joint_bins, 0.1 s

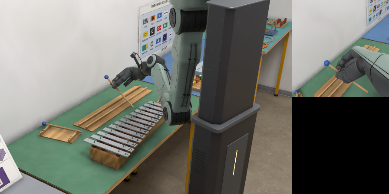R joints 30 2 109 34 -71 31, 607 -102 175, 39 67 -63, 77 -61 -18, 3, tips 20 44 148, 30 66 150, 8 65 150, -13 51 67. Torso joints 709. Base. Camera -778 1049 994, 64 -63 -44, -69 -72 3

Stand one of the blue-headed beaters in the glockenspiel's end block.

143 137 114 149 118 116 0 128 128 128 128 128 128 128 128 128 128 128 128 128 128 128 128
